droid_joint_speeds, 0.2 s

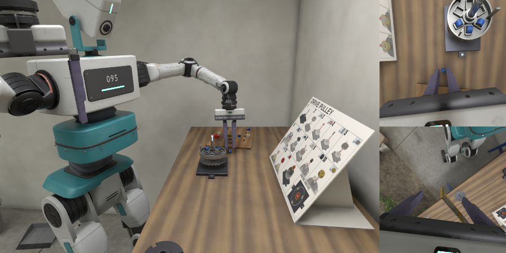R joints 143 70 -104 113 -58 115 -106, 320 -339 1160, 0 1 -100, 44 90 1, 128. L joints 104 79 -119 106 -85 67 -39, 413 392 860, 8 -15 -99, -89 -45 0, 22. Torso joints 362. Camera 765 -570 1273, -48 83 -30, 87 49 -5

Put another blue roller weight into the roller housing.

[0.00, 0.01, 0.00, 0.01, -0.01, -0.01, 0.00, 0.00, 0.12, -0.38, -0.17, 0.07, -0.33, 0.25, 1.70, 0.83, 0.004]
